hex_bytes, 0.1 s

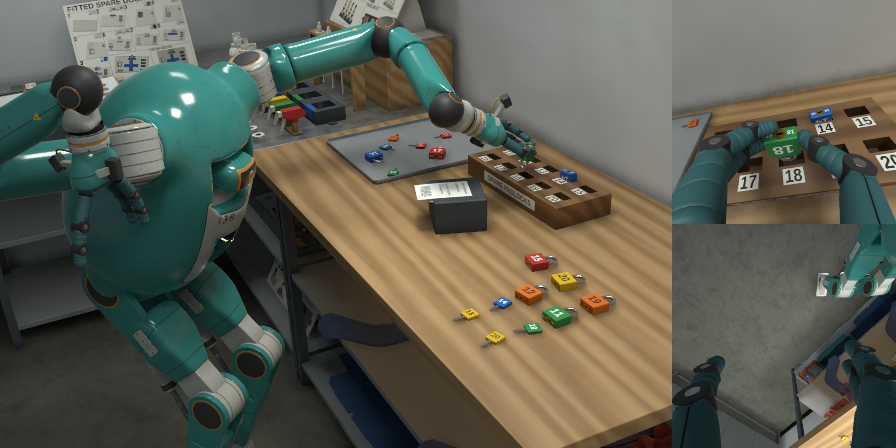R -396 564 1144, 0 100 0, 39 0 92, 126, tips 0 -75 146, 12 74 147, -12 74 147. L 364 696 1714, 78 53 34, 27 22 -94, 26, tips 0 23 146, 12 -15 145, -12 -26 147. Base. Camera 818, -3 45 89, 100 8 0

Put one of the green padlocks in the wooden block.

8008008008008008000008008008008008008008008008007C681683681E808816E85800800800800800800800800800800800800
